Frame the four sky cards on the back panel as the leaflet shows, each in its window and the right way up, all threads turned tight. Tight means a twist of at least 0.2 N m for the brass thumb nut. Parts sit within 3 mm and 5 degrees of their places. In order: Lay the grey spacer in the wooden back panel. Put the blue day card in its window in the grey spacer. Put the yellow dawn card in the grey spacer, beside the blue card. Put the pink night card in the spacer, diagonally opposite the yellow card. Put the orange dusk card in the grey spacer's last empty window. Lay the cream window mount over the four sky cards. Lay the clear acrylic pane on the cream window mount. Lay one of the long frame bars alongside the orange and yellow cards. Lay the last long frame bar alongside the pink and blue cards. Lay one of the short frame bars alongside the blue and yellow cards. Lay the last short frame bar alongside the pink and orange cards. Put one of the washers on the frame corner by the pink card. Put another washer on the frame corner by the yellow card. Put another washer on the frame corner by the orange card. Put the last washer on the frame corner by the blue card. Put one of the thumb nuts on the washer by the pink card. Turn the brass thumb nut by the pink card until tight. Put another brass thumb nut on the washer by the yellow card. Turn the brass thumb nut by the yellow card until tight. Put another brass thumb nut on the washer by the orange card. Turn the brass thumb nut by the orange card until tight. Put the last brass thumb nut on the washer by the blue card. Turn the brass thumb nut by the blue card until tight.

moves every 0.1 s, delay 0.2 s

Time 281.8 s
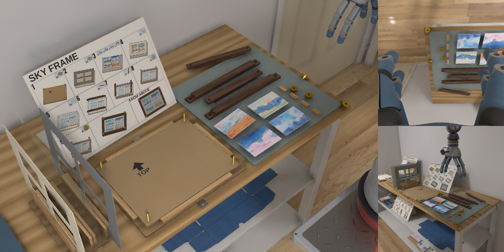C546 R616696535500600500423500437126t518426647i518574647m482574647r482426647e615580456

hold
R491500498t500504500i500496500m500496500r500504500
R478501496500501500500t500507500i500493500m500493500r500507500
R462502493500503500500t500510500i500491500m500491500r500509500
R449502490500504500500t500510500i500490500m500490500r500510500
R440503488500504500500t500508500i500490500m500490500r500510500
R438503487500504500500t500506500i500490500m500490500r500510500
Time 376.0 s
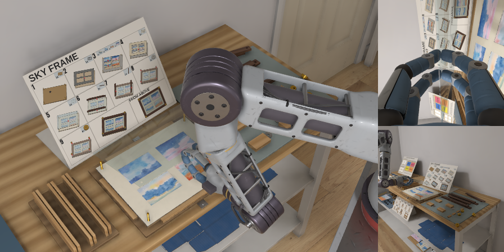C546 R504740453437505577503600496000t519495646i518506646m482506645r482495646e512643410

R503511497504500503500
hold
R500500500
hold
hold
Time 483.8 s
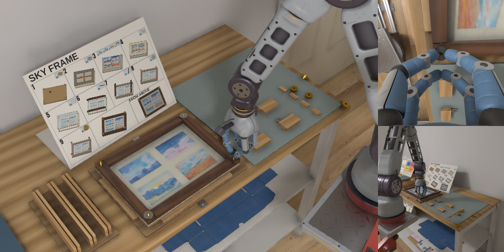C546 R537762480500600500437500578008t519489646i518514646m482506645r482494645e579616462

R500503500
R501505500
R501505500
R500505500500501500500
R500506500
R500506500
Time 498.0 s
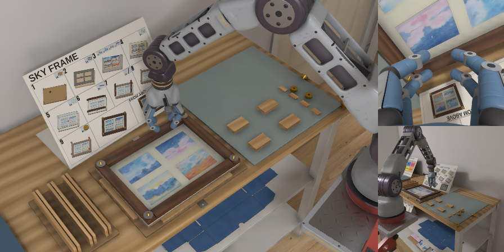C546 R486759505499600500402499478031t518476646i518523647m482523646r482477647e554638474

R552502532500513499500
R552503532500513499500
R552503532501513500500
R552503532501513500500
R552502532500513499500
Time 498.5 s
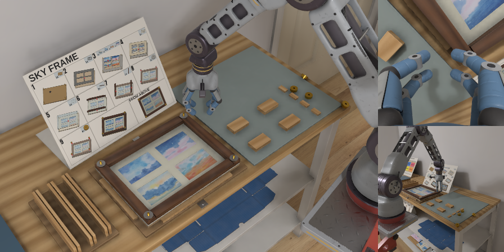C546 R512760520500600499400500500031t518476646i518523647m482523646r482477647e569630483

R552503532500513499500
R552503532500513500500
R552502532500513500500
R553502532500513499500
R552503532501513499500
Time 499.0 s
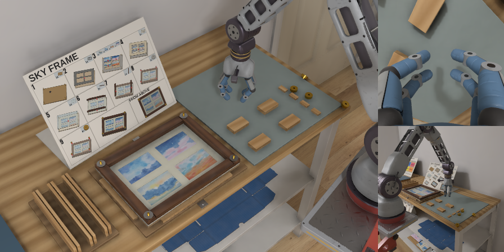C546 R542762540499600500404499527031t518476646i518523647m482523646r482477647e583627493

R552503532501513499500
R552503532500513499500
R552503532500514500500
R551503532500514500500
R552502532500513499500
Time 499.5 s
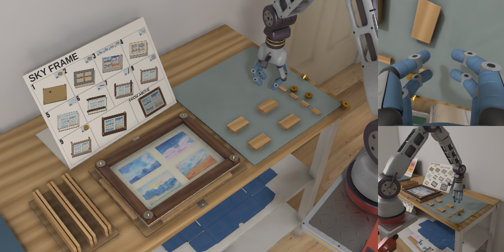C546 R571763557500600500413500549031t518476646i518523647m482523646r482477647e597628503

R552503532500513499500
R550503531501513499500
R545503528501511499500
R534502521500508500500
R522501514500506500500
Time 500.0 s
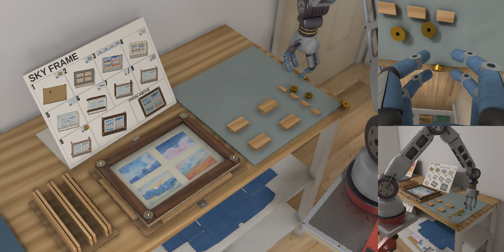C546 R596764572499600499426500568031t518476646i518523647m482523646r482477647e612632512

R510500506
hold
R500500500
hold
hold
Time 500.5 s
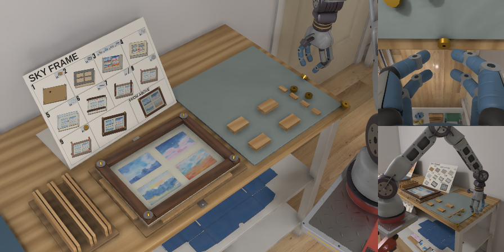C546 R609765580500600500434500575031t518476646i518523647m482523646r482477647e617634516

R496508500
R493516500
R494519500
R497516500
R498514500
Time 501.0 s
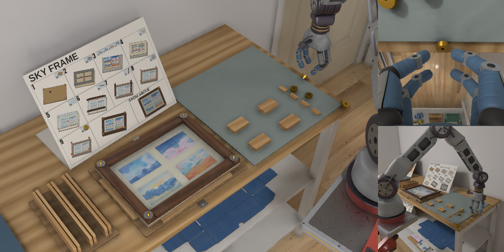C546 R608768581500600500434500575031t518476646i518523647m482523646r482477647e616636517

R499512500
R500508500
hold
hold
hold
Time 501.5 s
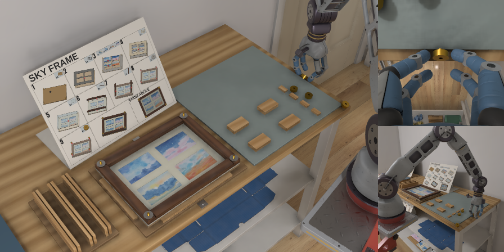C546 R607775581500600500434500575031t518476646i518523647m482523646r482477647e615640521

Rt500503500i500497500m500497500r500503500
Rt500506500i500493500m500493500r500507500
Rt500509500i500490500m500490500r500505500
Rt500504500i500495500m500495500r500505500
Rt500499500i500500499m500496500r500505500
Rt500504499i500493498m500497499r500504499
